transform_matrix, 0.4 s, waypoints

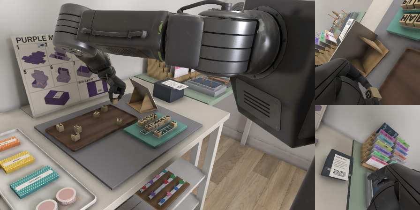R 553 -134 1050, 0 0 -100, 100 0 0, 81, tips 13 -10 103, 18 89 104, 3 90 105, -11 90 102, -24 88 86. L 609 262 870, 18 13 -98, -37 93 6, 7, tips 13 -24 104, 13 -52 105, 5 -37 56, -8 -34 51, -17 -33 46. Base. Camera -247 459 1275, 82 -37 -43, -37 -92 9
right matrix: 0.001 1.000 -0.002 0.553 1.000 -0.001 -0.002 -0.134 -0.002 -0.002 -1.000 1.050; gripper: 0.081; thumb: 0.013 -0.010 0.103; index: 0.018 0.089 0.104; middle: 0.003 0.090 0.105; ring: -0.011 0.090 0.102; little: -0.024 0.088 0.086
left matrix: -0.913 -0.366 0.180 0.609 -0.347 0.929 0.129 0.262 -0.215 0.056 -0.975 0.870; gripper: 0.007; thumb: 0.013 -0.024 0.104; index: 0.013 -0.052 0.105; middle: 0.005 -0.037 0.056; ring: -0.008 -0.034 0.051; little: -0.017 -0.033 0.046
base: 0.000 0.000 0.000

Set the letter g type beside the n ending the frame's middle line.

right matrix: 0.001 1.000 -0.001 0.553 1.000 -0.001 -0.001 -0.134 -0.001 -0.001 -1.000 1.050
left matrix: -0.784 -0.616 0.081 0.572 -0.583 0.775 0.244 0.249 -0.213 0.145 -0.966 0.880; gripper: 0.000; thumb: 0.014 -0.036 0.100; index: 0.014 -0.040 0.101; middle: 0.005 -0.037 0.054; ring: -0.008 -0.034 0.049; little: -0.018 -0.034 0.043
